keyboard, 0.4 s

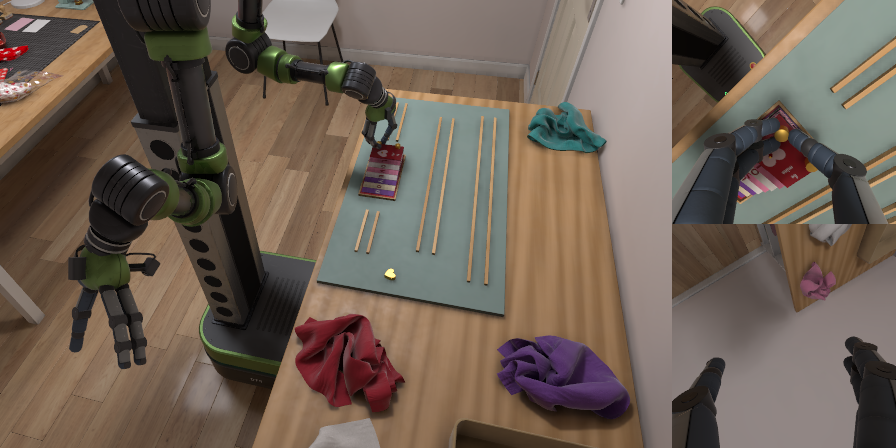R -359 630 339, -2 65 -76, 83 -41 -37, 126, tips 0 -75 146, 12 74 147, -12 74 147. L 94 915 1148, 0 100 0, 87 0 50, 8, tips 0 13 146, 12 -13 147, -12 -11 147. Base. Camera 985, -3 74 67, 100 4 0

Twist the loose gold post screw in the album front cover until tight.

L> d1 s1 e17 x8 thumb 0 -19 -10 index 0 16 -8 middle 0 11 -6
